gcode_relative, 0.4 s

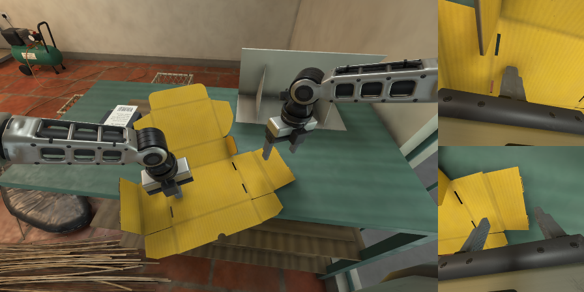R 425 -260 902, -1 5 -100, 11 -99 -5, 80. L 391 43 836, 2 -10 -99, 11 -99 10, 0. Base. Head -12 49. Camera 115 -16 1328, 65 -14 -75, -21 -98 0

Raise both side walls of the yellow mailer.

T1 G91 G1 X0.1 Y2.3 Z-58.6
